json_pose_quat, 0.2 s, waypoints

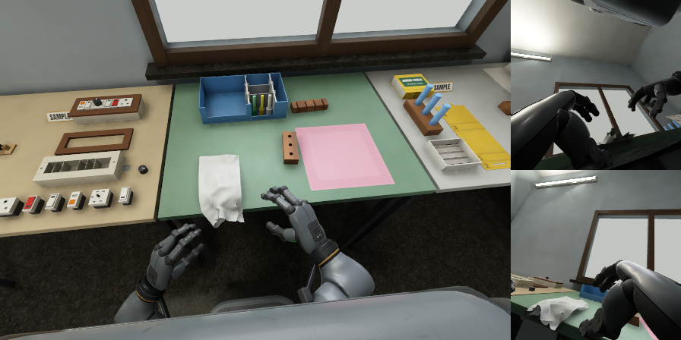R 351 -65 845, 60 62 -51, 64 1 77, 63, tips 17 7 123, 27 86 125, 6 87 125, -13 40 66. L 315 123 786, 66 -74 -14, -20 0 -98, 64, tips 17 -6 123, 27 -87 124, 6 -87 124, -13 -40 67. Base. Camera 121 -7 1362, 56 -5 -83, -9 -100 0
{"right": {"position": [0.351, -0.065, 0.845], "rotation": [0.074, 0.505, 0.708, 0.488], "gripper": 0.063, "thumb": [0.017, 0.007, 0.123], "index": [0.027, 0.086, 0.125], "middle": [0.006, 0.087, 0.125], "ring": [-0.013, 0.040, 0.066]}, "left": {"position": [0.315, 0.123, 0.786], "rotation": [0.188, -0.323, 0.681, -0.630], "gripper": 0.064, "thumb": [0.017, -0.006, 0.123], "index": [0.027, -0.087, 0.124], "middle": [0.006, -0.087, 0.124], "ring": [-0.013, -0.040, 0.067]}, "base": [0.000, 0.000, 0.000]}

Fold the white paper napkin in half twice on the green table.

{"right": {"position": [0.351, -0.065, 0.844], "rotation": [0.074, 0.506, 0.708, 0.487], "thumb": [0.017, 0.006, 0.123], "index": [0.028, 0.086, 0.125]}, "left": {"ring": [-0.013, -0.040, 0.066]}}
